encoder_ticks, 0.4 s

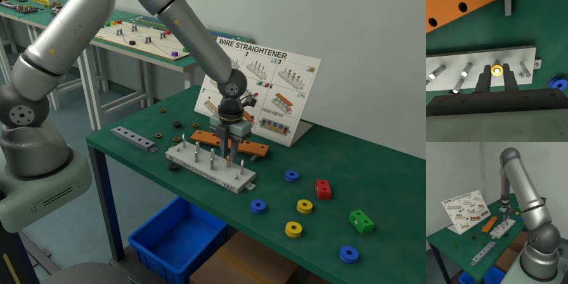R joints 26 38 -18 105 18 39 -56, 426 -331 61, 0 0 -100, 1 -100 0, 21. Torso joints 483. Base. Camera -240 -802 627, 66 53 -54, 63 -78 1
2349,2482,1839,3247,2250,2497,1415,21,483,0,0,2048

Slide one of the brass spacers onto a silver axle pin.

2360,2511,1853,3249,2261,2464,1406,0,483,0,0,2048
